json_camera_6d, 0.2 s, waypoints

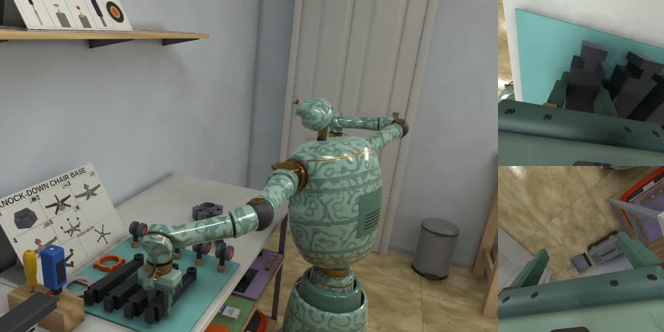R 425 -26 2112, -7 94 33, -68 20 -70, 110. L -246 393 1137, -6 95 31, -93 -16 32, 36. Base. Camera 791, 7 -94 -32
{"right": {"position": [0.425, -0.026, 2.112], "rotation": [0.726, 0.273, -0.632, -0.685, 0.199, -0.701], "gripper": 0.110}, "left": {"position": [-0.246, 0.393, 1.137], "rotation": [-0.351, 0.269, -0.897, -0.934, -0.161, 0.318], "gripper": 0.036}, "base": [0.000, 0.000, 0.000]}

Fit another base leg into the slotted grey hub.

{"right": {"position": [0.426, -0.027, 2.112], "rotation": [0.725, 0.273, -0.633, -0.685, 0.191, -0.703], "gripper": 0.110}, "left": {"position": [-0.243, 0.358, 1.136], "rotation": [-0.352, 0.282, -0.893, -0.934, -0.163, 0.317], "gripper": 0.026}, "base": [-0.001, 0.000, -0.001]}
